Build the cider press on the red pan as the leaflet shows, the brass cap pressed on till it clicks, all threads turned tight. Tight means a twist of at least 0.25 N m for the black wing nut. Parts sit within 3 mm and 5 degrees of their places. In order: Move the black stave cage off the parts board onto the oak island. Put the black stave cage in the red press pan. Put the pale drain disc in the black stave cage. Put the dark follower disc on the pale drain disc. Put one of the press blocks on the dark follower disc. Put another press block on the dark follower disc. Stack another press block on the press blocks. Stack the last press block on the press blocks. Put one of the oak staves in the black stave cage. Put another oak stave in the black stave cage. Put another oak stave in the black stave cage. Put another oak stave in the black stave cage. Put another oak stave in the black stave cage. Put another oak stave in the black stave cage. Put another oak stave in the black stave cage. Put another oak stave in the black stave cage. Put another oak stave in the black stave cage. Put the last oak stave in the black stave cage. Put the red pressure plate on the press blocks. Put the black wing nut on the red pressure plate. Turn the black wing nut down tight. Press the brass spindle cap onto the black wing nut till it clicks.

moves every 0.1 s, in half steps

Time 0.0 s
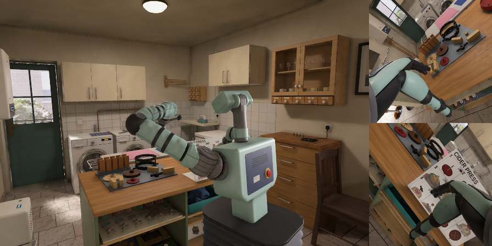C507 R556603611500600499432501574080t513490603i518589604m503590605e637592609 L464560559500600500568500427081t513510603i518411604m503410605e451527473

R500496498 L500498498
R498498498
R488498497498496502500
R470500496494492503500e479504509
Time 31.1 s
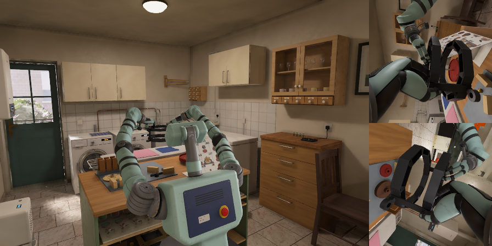C507 R474554639447556563423500436014t513524605i517551605m503552605e552567581 L443554613494577563416530455016t513475604i519447605m503447606e425563514

hold
hold
hold
R501496492 L499496490
L500498488
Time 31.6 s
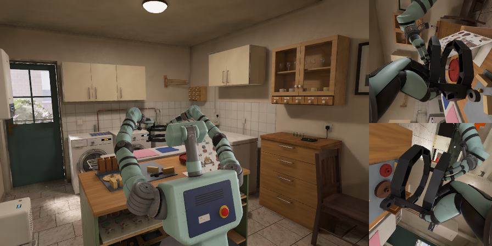C507 R474554639447556563423500436014t513524604i517551605m503552605e553568581 L443554613494577563416530455016t513475604i519447605m503446606e424564514

R501494492
hold
L501494492
R501496494
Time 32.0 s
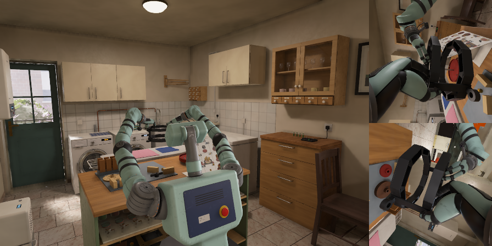C507 R474554638447556563423500436014t513524604i517551605m503552605e553568581 L443555613494577563416530455016t513475604i519446605m503446606e423564514

B500499500
B503495500
B507489500
B510482501
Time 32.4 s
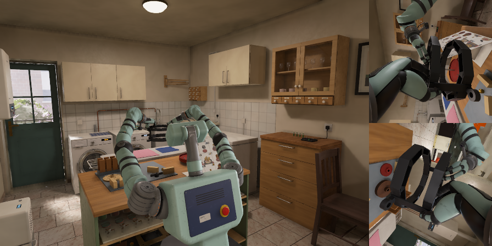C507 R475554641447556564423501436014t513524604i517551605m503552605e554568584 L444554615494577563416530455016t513475604i519446605m503447606e425564516

B513475501
B517468501
B521462501
Lt501477491 B524458501
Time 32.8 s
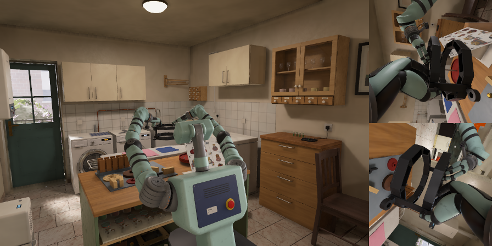C507 R484554656447556563424500435014t513524604i517551605m503552605e562568597 L453554630494577563416530454016t513475604i519447605m503447606e433564529

B526453501
B528449502
B530446502
B532442501
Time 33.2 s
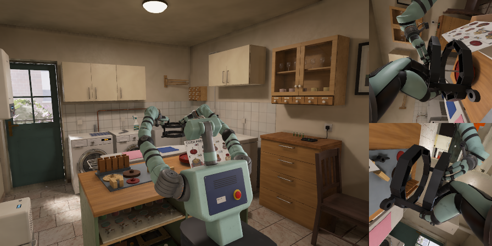C507 R496554678446556563424500435014t513524604i517551605m503552605e574568619 L465554652493577563417530454016t513475604i519447605m503447606e446564550

B533440502
B533440502
B533439502
B533439502
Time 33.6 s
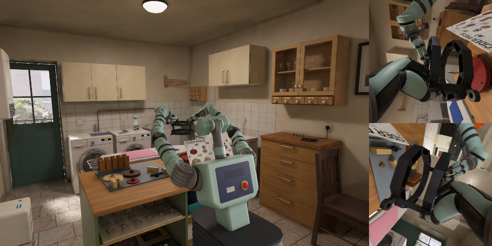C507 R512554705446556562424500435014t513524604i517551605m503552605e590568645 L481555679493577563417530453016t513475604i519447605m503447606e461564576

B533440502
B532442501
B530445501
B529449502
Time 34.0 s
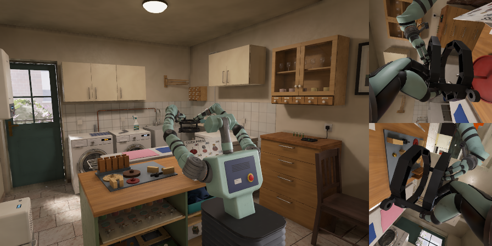C507 R526555730446556562425500434014t513524604i517551605m503552605e604568671 L495555703492577563417530453016t513475604i519447605m503446606e476564601

B527453502
B523457501
B520463501
B518469501
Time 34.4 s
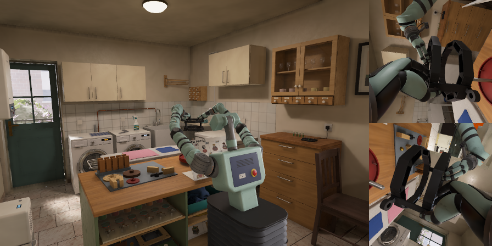C507 R535554748445556562425500434014t513524605i517551605m503552605e614568690 L505555721492577563417530453016t513475604i519447605m503447606e486564619

B514474501
B510481501
B507488500
B503494500
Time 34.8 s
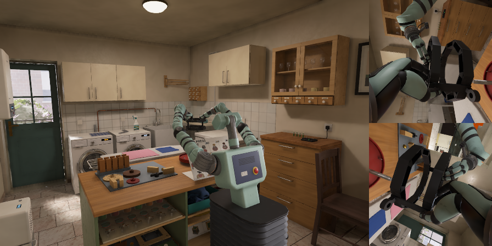C507 R539554755445556562425500434014t513524605i517551605m503552605e619568699 L509555728492577563417530453016t513475604i519447605m503447606e491564628

hold
hold
hold
Rt502525490
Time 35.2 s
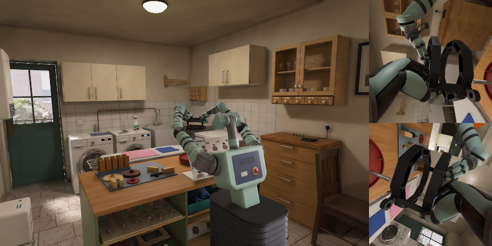C507 R539554754445556562425500434014t513524604i517551605m503552605e620568699 L508554727492577563417530453016t513475604i519447605m503447606e492564628

hold
hold
hold
hold
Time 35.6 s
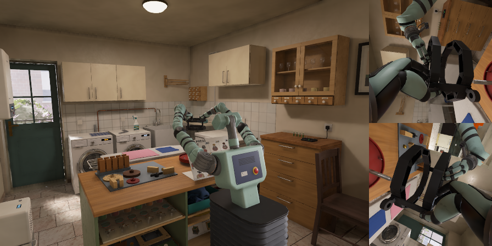C507 R539554755445556562425500434014t513524604i517551605m503552605e620568699 L509555728492577563417530453016t513475604i519447605m503447606e492564628

R496524498 L497524496
R494556503 L494556503
R491582511 L491582509
R488594513 L489594511
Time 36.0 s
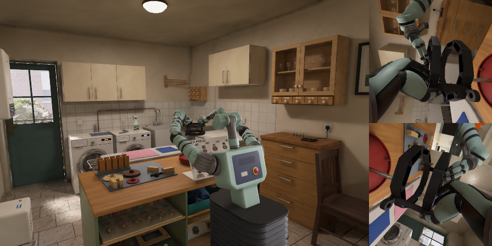C507 R537569757445556562425500434014t512524604i517551605m503552605e623575702 L507569730492577563417530452016t513475604i518447605m503447606e485572628

R489598511498500500500 L489598511498502498500
R491596509e509552511 L489596509e481556504
R491596509e505550509 L491596507
R491598509e499554508 L491596507
